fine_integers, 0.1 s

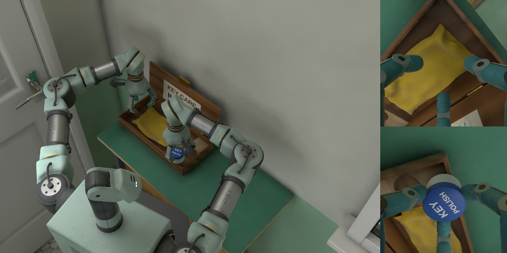R 454 63 102, -1 0 -100, -48 88 0, 43, tips 0 -29 146, 26 15 146, -25 15 146. L 574 304 115, 0 -1 -100, 49 87 -1, 54, tips 0 35 147, 31 -17 147, -30 -17 147. Base. Camera -295 -426 1369, 54 31 -78, 49 -87 -1
45393,6297,10167,7801,-30345,-22,4322,0,-2935,14594,2626,1538,14592,-2510,1462,14601,57397,30380,11502,-7954,-30387,113,5429,0,3507,14664,3071,-1736,14685,-3046,-1743,14683,0,0,0

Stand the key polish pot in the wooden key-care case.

50590,5048,9925,11074,-29391,35,2824,0,-1717,14194,1051,587,13954,-1005,572,13999,57372,30375,11515,-7954,-30387,129,5415,0,3488,14661,3059,-1809,14644,-3036,-1736,14689,2,8,0
